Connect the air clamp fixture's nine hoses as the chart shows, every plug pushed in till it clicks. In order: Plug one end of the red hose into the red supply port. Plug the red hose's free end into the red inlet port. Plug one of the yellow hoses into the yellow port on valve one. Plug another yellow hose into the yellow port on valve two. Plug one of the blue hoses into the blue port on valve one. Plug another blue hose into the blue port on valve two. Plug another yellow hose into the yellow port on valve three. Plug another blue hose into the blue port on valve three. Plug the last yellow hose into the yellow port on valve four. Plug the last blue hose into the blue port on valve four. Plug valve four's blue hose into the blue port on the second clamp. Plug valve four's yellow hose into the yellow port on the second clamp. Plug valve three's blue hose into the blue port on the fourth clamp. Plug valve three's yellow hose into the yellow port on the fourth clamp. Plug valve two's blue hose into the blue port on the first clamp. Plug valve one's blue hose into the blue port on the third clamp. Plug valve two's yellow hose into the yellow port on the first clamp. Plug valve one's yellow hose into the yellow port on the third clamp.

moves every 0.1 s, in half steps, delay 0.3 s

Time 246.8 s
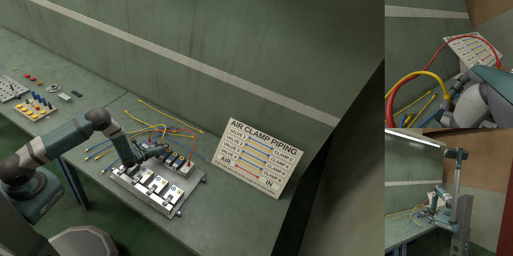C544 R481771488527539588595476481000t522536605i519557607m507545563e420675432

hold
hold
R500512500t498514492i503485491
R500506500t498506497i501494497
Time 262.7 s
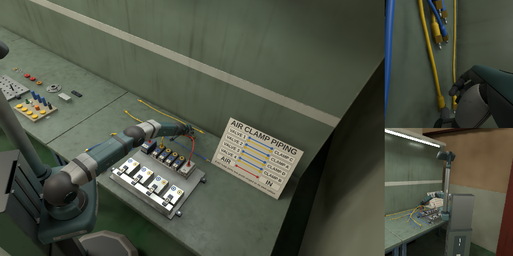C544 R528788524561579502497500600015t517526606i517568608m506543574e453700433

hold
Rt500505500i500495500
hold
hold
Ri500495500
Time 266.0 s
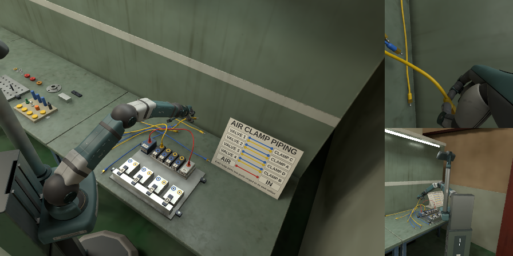C544 R525746520558582505505491599001t518535606i519557608m506545563e448662426

R489394488508508506500t502520487i503482487
R489394488508508506500t502516490i503485490m500500499
R489394488508508506500t502512493i502488492
R491394487508508506500t501508496i501491495
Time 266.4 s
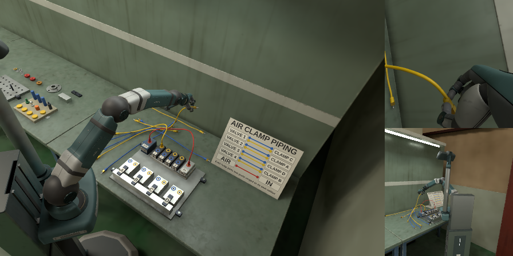C544 R522720517554584507512484598001t518535607i519557608m506545563e443649419

R491392487508508506500
R489394488508506506500
R489396488508506506500t501509495
R489394488510508507500
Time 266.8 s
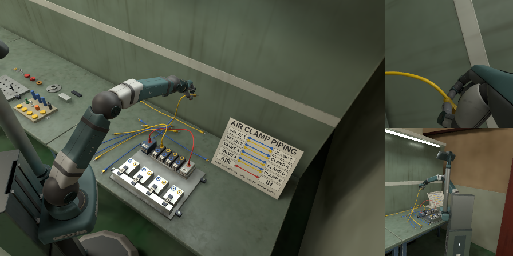C544 R519697515550586510518478596001t518535606i518557608m507545562e438640412

R489392488510508507500
R489394488508506506500
R489394488508506506500
R489396488510506507500
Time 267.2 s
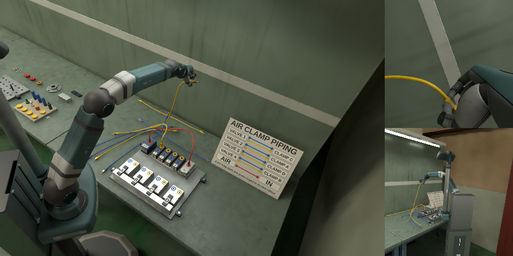C544 R517673512547587514524472593001t518535606i518557608m507545562e434634407

R488394490512508508500
R483396497514508509500
R474406510519508512500
R465422524525510518500
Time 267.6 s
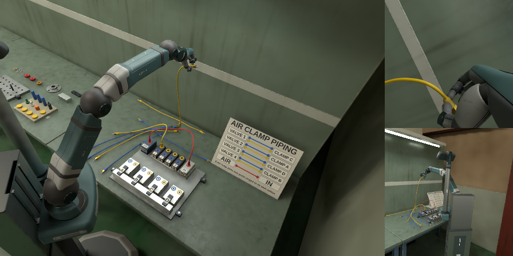C544 R514650510543588517530467589001t518535606i518557608m507545562e433633406

R461446534528510521500t501509496m500500501
R459472544528508521500t501511494i502489493
R457488551530506521500t501510495i502490494
R457498554529506522500
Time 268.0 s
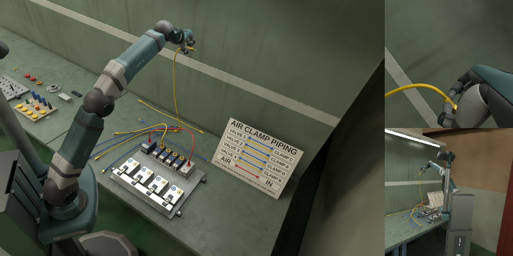C544 R510631511538589526538460583001t517535606i518557608m507545562e434636409

R456500552527506524500t502509496i502491495
R457502551527504524500t502510495i502490494
R456502549527504524500t502512494i502488493
R452500548529504525500t502514492i503487491
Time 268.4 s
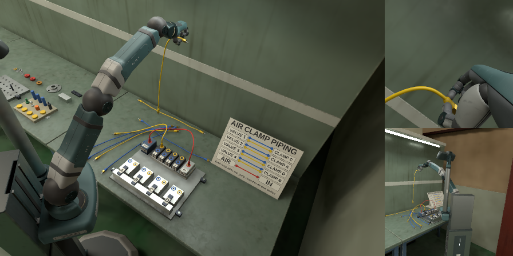C544 R499626523524586545552450569001t517535606i518557608m506545563e432636412

R439502538529502525500t503516491i502485489
R426504523526500525500t503512494i498489492m500500499
R411506496522496523500t504508497i501491494
R402508477518494519500
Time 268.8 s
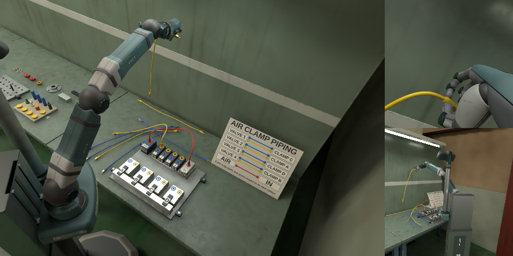C544 R489626535510578561564448556000t516536605i523556608m506545563e428636413

R402508460512492513500t503510495i502489493
R404510450507492510500t503512493i501487491
R407510447505492509500t503514492i501485490
R407510447505490509500t504516491i501484488m500500501
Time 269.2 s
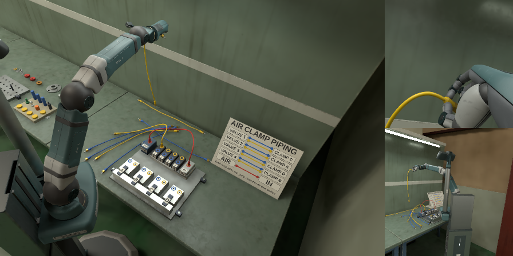C544 R470627536497567574572450549001t517535606i520557608m507545562e418626402

R406510446503490509500t504518490i503482487
R406510446503488509500t504519489i504481486
R407510447503488509500
R407512447503488509500
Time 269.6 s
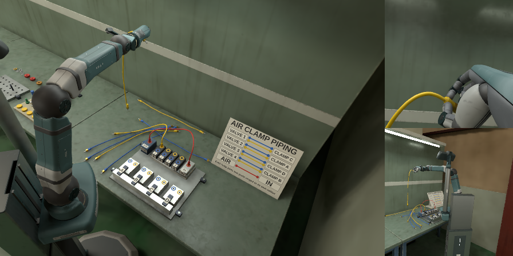C544 R450629524488562578572451550000t517535605i519557608m507545562e408618385

R408518449503486509500
R411528449501486507500
R418546453500486506500
R429566459497488503500
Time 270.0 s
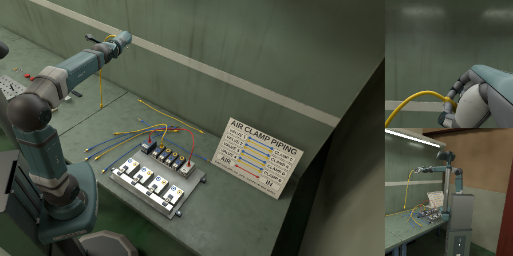C544 R433631514479558578571454554000t517536605i519556608m506545563e402616369

R446584468494490500500
R461596479493492498500
R476602486494494497500
R486604491493496496500t504517491i504483488
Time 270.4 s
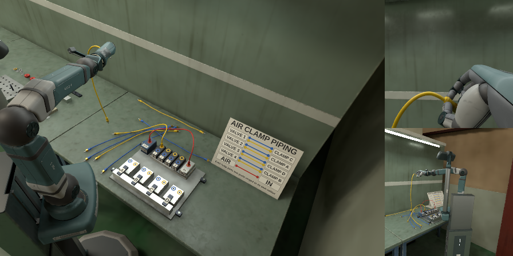C544 R413641502468556577567456560000t517536605i519556608m506545563e400616357

R490606493492496494500t503514493i503486490m500500499
R490606493492496494500t504516492i504484489
R490604493493496496500t504518490i504482487
R495604494493496496500t504519490i504482486
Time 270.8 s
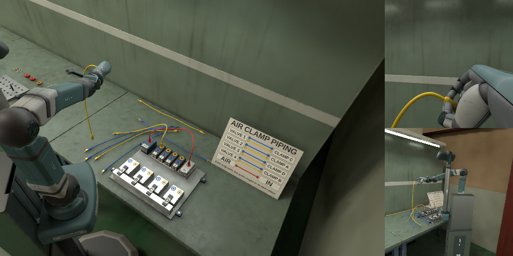C544 R408663498466560573563457565000t517536605i519556608m506545563e400616358

R500606497493498496500
R508604500496500498500t503515493i503484489
R528598498499506501500t503511495i503487491
R548590496500512503500t502508497i501490493
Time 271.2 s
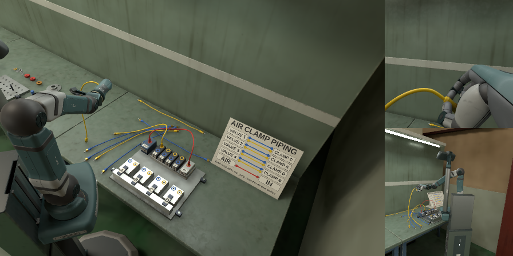C544 R406686496467565569560458568000t518536605i519556608m507545562e401616368

R568574485504518504500
R584560476508522509500t502511495i503488492
R594544472510526510500t502514493i503486491
R600534472512526510500t502516491i504485489
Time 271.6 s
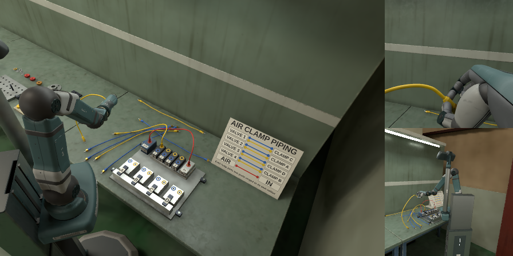C544 R412708496470566569563459566001t518535606i518556608m507545562e404618385

R603530472512528510500t502518490i504483487m500500501
R604528471512528510500t502519489i504482486
R603528467512528510500
R600532464511528512500
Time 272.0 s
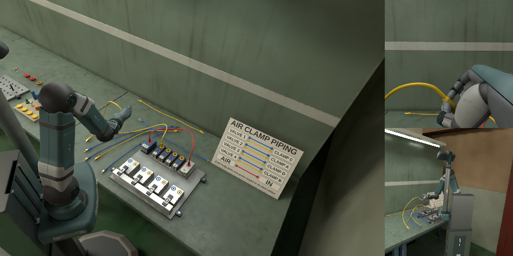C544 R431718491479559578576460551001t519535606i519556607m507545562e411622396

R602538468508526517500i504481486
R600542475505526520500
R600546484504524521500
R599550492502524526500
